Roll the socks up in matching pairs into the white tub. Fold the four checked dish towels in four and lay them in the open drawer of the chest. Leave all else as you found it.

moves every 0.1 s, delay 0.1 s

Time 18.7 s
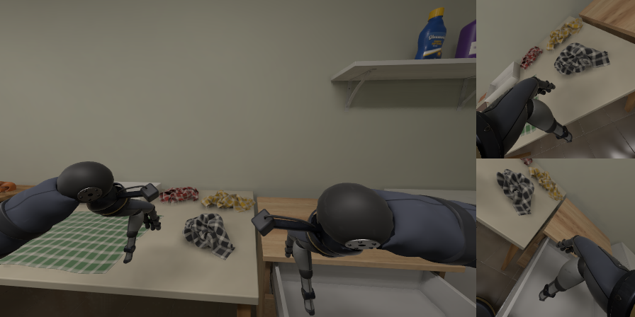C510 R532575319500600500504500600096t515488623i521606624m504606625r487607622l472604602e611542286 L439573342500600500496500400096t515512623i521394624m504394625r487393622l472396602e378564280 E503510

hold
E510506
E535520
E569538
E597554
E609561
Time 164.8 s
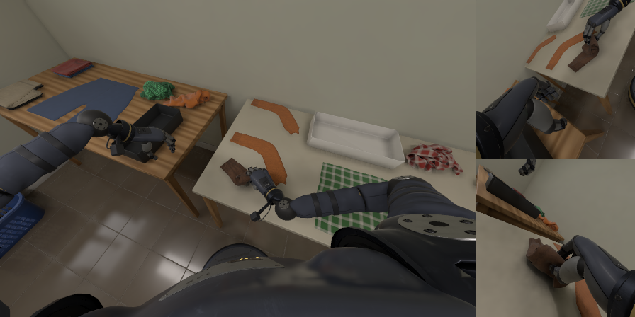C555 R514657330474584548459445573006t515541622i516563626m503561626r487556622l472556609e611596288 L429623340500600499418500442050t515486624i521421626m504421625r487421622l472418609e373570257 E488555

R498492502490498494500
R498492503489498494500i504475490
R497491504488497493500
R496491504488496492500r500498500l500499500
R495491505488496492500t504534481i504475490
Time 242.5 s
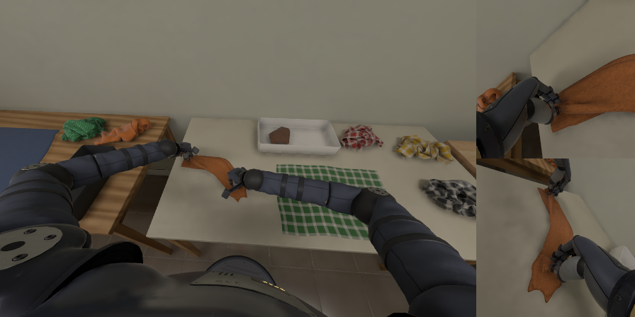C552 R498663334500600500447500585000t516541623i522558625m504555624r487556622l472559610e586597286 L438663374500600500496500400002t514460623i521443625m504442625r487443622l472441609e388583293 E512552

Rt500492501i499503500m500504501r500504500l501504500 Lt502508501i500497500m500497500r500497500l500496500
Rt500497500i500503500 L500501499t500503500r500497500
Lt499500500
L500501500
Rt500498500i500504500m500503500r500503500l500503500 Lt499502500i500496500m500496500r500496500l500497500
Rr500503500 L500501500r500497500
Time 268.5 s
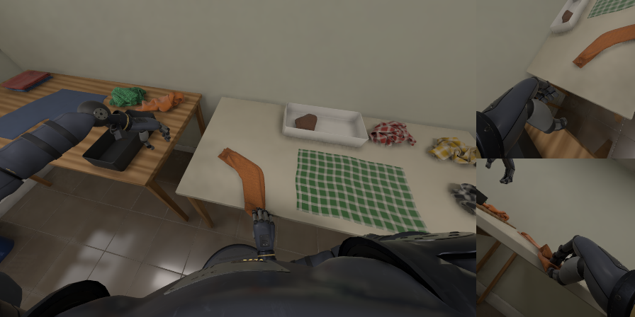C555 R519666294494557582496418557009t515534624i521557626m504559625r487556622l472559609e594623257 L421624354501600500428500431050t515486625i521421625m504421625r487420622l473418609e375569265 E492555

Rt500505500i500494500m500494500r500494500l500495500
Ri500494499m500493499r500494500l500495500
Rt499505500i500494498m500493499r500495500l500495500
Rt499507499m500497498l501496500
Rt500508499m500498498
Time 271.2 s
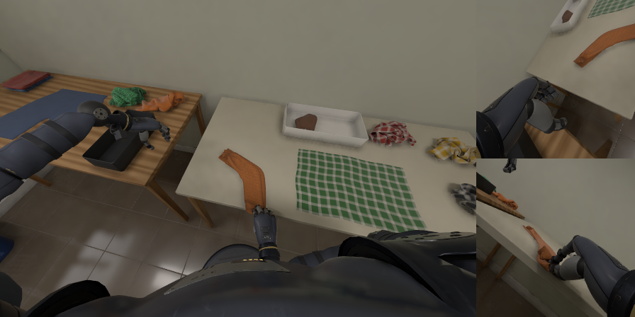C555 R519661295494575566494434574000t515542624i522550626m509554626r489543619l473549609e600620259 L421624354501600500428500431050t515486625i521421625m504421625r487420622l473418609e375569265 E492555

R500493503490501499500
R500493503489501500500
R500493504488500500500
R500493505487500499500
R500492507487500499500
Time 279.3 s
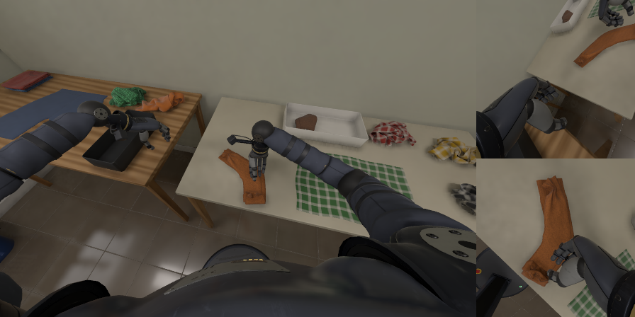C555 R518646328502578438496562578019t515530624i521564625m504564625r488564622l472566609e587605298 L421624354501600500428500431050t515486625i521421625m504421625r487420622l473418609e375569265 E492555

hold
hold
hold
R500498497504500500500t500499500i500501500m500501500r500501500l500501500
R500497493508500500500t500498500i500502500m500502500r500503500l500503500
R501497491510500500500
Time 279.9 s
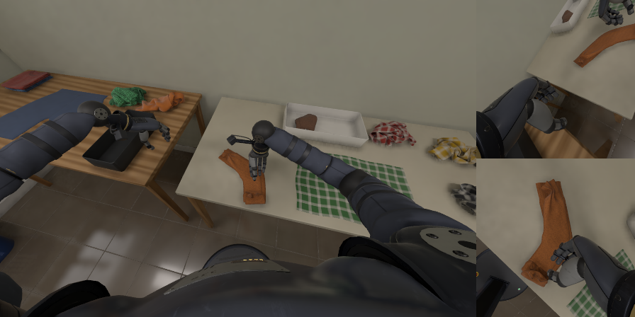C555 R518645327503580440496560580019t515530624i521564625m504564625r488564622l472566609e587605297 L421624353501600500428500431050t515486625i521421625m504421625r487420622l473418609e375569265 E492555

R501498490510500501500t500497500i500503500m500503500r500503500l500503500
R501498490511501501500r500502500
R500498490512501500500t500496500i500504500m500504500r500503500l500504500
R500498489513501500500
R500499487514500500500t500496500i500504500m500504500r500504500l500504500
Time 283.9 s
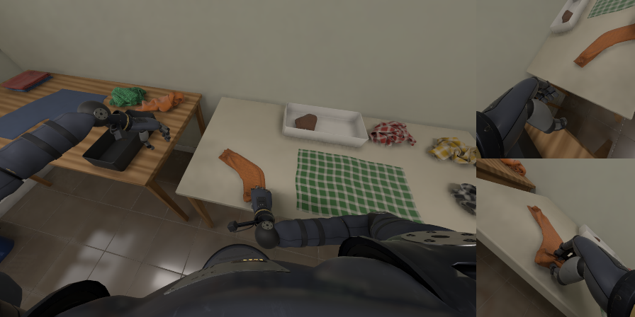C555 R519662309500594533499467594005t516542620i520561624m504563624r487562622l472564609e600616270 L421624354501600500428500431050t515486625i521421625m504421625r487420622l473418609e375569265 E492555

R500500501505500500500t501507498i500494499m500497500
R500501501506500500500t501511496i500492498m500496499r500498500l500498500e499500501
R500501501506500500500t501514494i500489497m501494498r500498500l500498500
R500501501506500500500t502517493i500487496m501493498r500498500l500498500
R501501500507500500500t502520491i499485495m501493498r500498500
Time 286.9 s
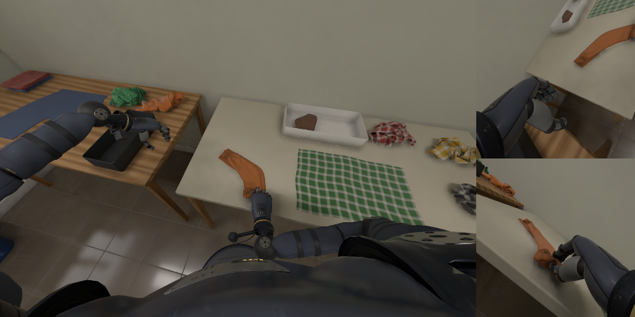C555 R519661311500582557499443582000t518544622i521560626m504557626r487551622l472553609e598618268 L421624354501600500428500431050t515486625i521421625m504421625r487420622l473418609e375569265 E492555

R500492502491500500500e503496508
R500492502491500500500r500499500e503495509
R500493502490500500500
R500493503490500500500i498475489
R500494503489500500500t503532481
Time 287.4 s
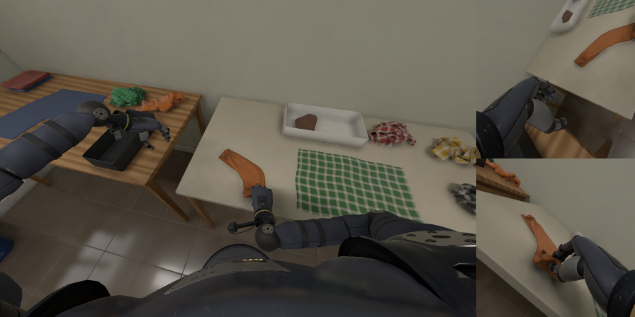C555 R519657312500591541499459591000t518544622i521560626m504557626r487550622l472552609e600615271 L421624354501600500428500431050t515486625i521421625m504421625r487420622l473418609e375569265 E492555

R500494504488500500500
R500494505487500500500
R500494505487500500500
R500494505487500500500
R500495506486500500500
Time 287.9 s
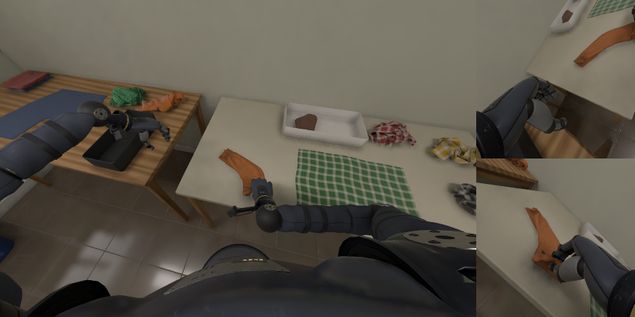C555 R519654313500598520499480598000t518544622i523559626m505557626r487550622l472552609e600613275 L421624354501600500428500431050t515486625i521421625m504421625r487420622l473418609e375569265 E492555

R500496507485500500500e498493515
R500497507484500500500e498492516
R501498507484500499500
R500499508484500500500
R500500508484499500500
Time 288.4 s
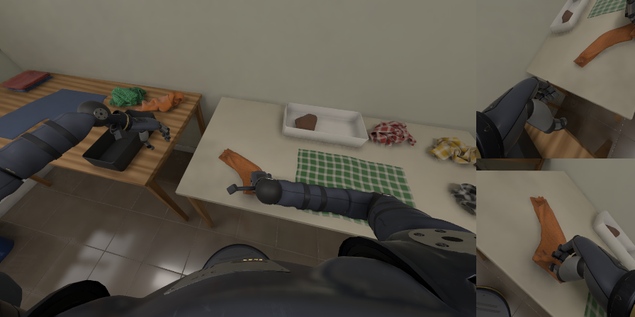C555 R519653316500600491499509600000t518544622i523559626m505556626r487550622l472552609e599610282 L421624354501600500428500431050t515486625i521421625m504421625r487420622l473418609e375569265 E492555

R500500508484499500500
R500500509485500500500
R500501509485500500500
R500501509485499500500
R500501509485499500500
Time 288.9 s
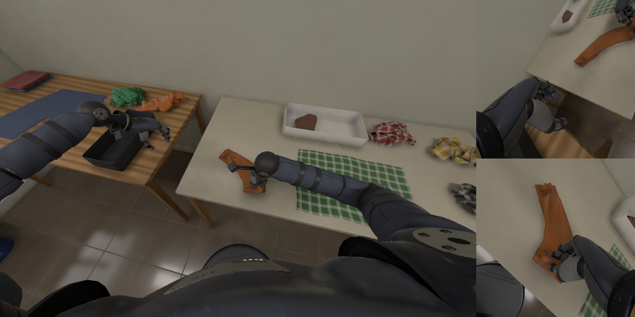C555 R519653320501592460498540592000t518543623i523559626m505556626r487550622l472552609e595607289 L421624354501600500428500431050t515486625i521421625m504421625r487420622l473418609e375569265 E492555

R500501508486499499500
R500502507487500499500
R499502507488500500500
R500503507488499500500
R500504506489499500500
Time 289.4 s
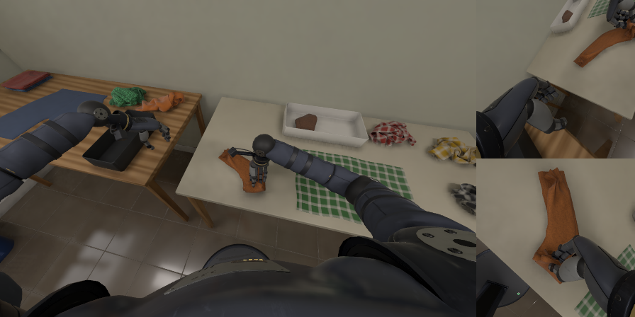C555 R518653323502579439497561579000t518543623i523559626m505556625r487550622l472552609e589606294 L421624354500600500428500431050t515486625i521421625m504421625r487420622l473418609e375569265 E492555

R500505505490500500500
R500505505491500500500
R500505505491500499500
R501505504491499499500
R500505503492499500500
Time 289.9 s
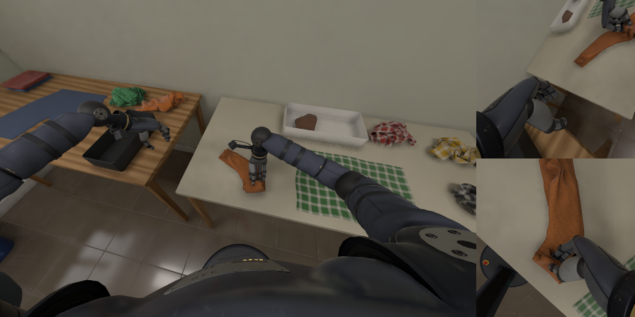C555 R519656325503566425498575566000t518543623i523558626m505556625r487550622l472552609e584606298 L421624354500600500428500431050t515486625i521421625m504421625r487420622l473418609e375569265 E492555

R500505504493500500500
R500504503493500500500
R500502502
hold
hold
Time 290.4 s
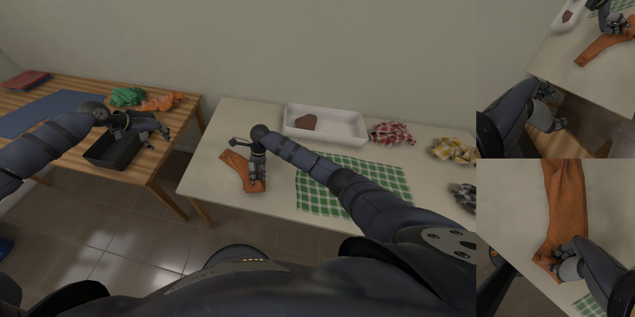C555 R519657326503559419497581559000t519543623i523558626m505555625r487550622l472552609e580606299 L421624354501600500428500431050t515486625i521421625m504421625r487420622l473418609e375569265 E492555

hold
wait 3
R500499500t501530484i497479491m500491496r500501500
R500498501t499514494i497488496m500497498r500505500l500504500
Rt496495500i497500499m500504500r500510500l500508500
R500498501t495492501m500505500r500508500l501506500
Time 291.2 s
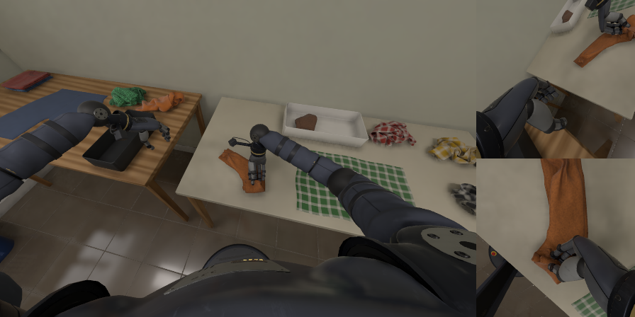C555 R518657326503559420497580559000t520542623i526557626m504554625r487552622l472553609e580606300 L421624354501600500428500431050t515486625i521421625m504421625r487420622l473418609e375569265 E492555

R500498501t496485501i498507499m500511500r500508499l500509500
R500498501t498486501i499508500m500510501r500507500l500508500
Rt500493501i500506501m500505501r500505500
Rt501499500i500501500
Rt501502500m500498500
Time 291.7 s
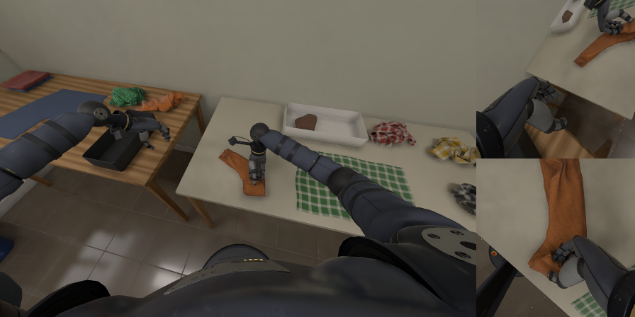C555 R518656327503559420497581559024t514527624i521565625m504566625r487564622l472566609e580606300 L421624354501600500428500431050t515486625i521421625m504421625r487420622l473418609e375569265 E492555

Ri500499500
Rt500501500
hold
hold
R500499504
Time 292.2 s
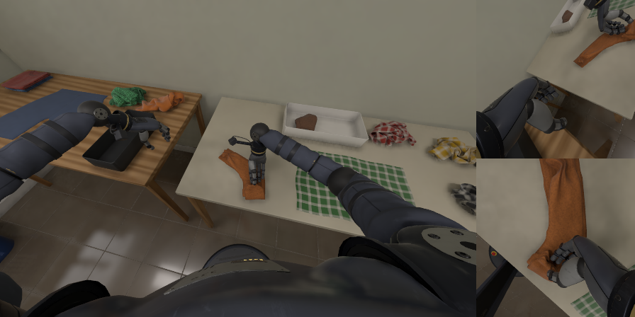C555 R518656327503559420497581559021t515529624i521564626m504565625r487565622l472567609e580606300 L421624354501600500428500431050t515486625i521421625m504421625r487420622l473418609e375569265 E492555

R500498507
R500497509499500500500
R500496510
R499495511
R499494510501500500500
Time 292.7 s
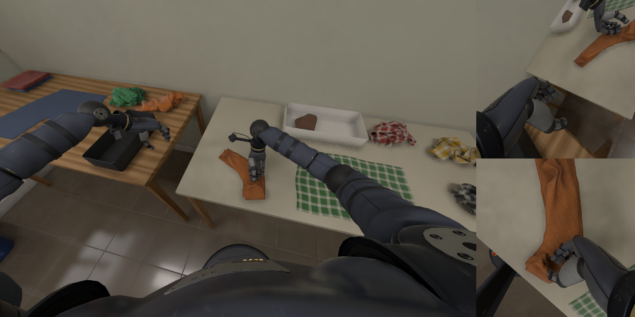C555 R518655331503558419497581558021t515529624i521564626m504565625r487565622l472567609e578604303 L421624354501600500428500431050t515486625i521421625m504421625r487420622l473418609e375569265 E492555

R500492509504500500500
R500490507506500500500
R500489505508500500500e509494502
R500488504510500500500
R500487503510500500500
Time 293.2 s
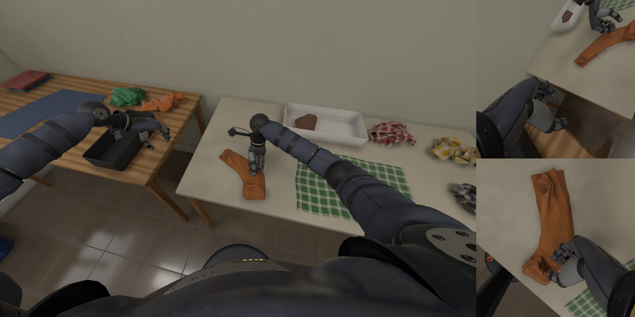C555 R518650335503566425497575566021t515529624i521564626m504565625r487565622l472567609e580601304 L421624354501600500428500431050t515486625i521421625m504421625r487420622l473418609e375569265 E492555

R500488502508500500500
R500489501507500501500
R500491500506500501500
R500495500
hold
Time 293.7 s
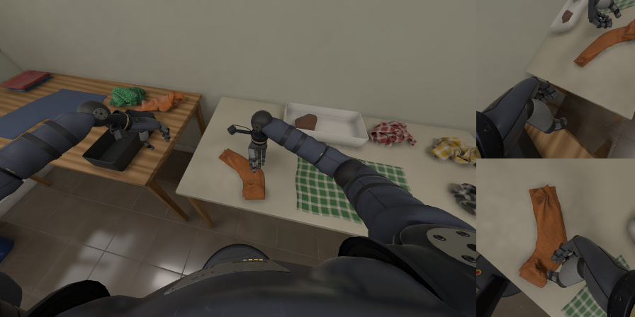C555 R518645336503576435497565576021t515529624i521564626m504565625r487565622l472567609e584600303 L421623354501600500428500431050t515486625i521421625m504421625r487420622l473418609e375569265 E492555

hold
hold
R500499497504500500500t500499500i500501500m500501500r500501500l500501500
R501499494508500500500t500498500i500502500m500502500r500502500l500502500
R501499491510500500500
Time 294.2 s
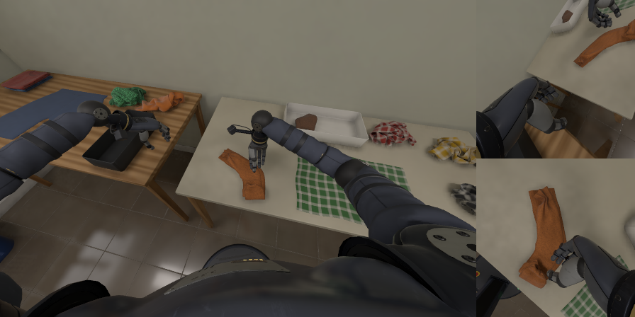C555 R518644336503578437497563578021t515529624i521564626m504565625r487565622l472567609e585600303 L421624353501600500428500431050t515486625i521421625m504421625r487420622l473418609e375569265 E492555

R501499490511500500500t500498500i500503500m500503500r500503500l500503500
R501499490512500500500t500498500m500502500
R500499490512500500500t500497500i500503500m500503500r500503500l500503500
R500499488513501500500
R501499486515501501500t500496500i500503500m500503500r500503500l500504500
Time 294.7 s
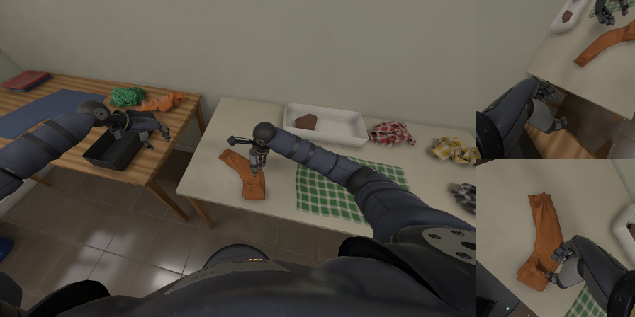C555 R518644332502590457497543590029t515525624i521569626m504569626r487569622l472571609e592602297 L421623354501600500428500431050t515486625i521421625m504421625r487420622l473418609e375569265 E492555

R501500484517500501500
R501500483518500500500t500497500i500503500m500503500r500504500l501504500
R500502481518501500500t500498500i500503500m500503500
R501505480518501500500t500497500i500504500m500503500r500503500l500503500
R501510478518500500500m500503500r500502500
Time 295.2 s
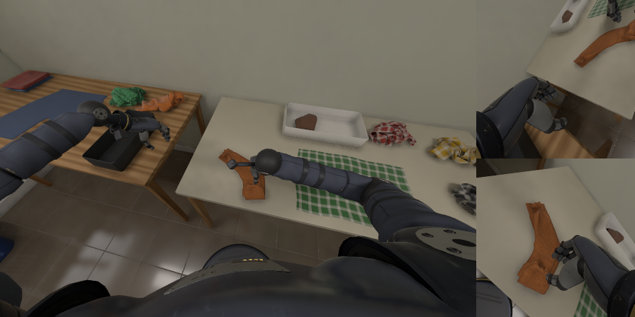C555 R518645325501599485498515599036t515522624i521572626m504572626r487573622l473576609e597605290 L421623354501600500428500431050t515486625i521421625m504421625r487420622l473418609e375569265 E492555

R501513477517500501500t501496500i500503500m500503500r500503500l500503500
R501516479517501501500e505509480
R501517483516501500500t500497500i500502500m500502500r500503500l500503500
R500517488514500500500t500498500
R500515493512500500500l500501500
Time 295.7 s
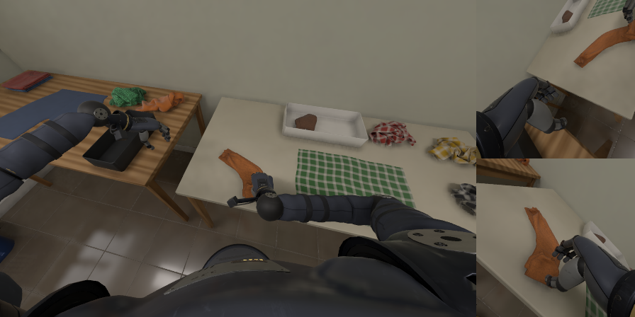C555 R519652315500598517499483598044t515517624i521576626m504576626r487577622l473579609e601610280 L421624354501600500428500431050t515486625i521421625m504421625r487420622l473418609e375569265 E492555

R500514497508500500500
R500514498505500500500i500501500m500501500
R501513499503500500500
R501512500
R500507500501500500500
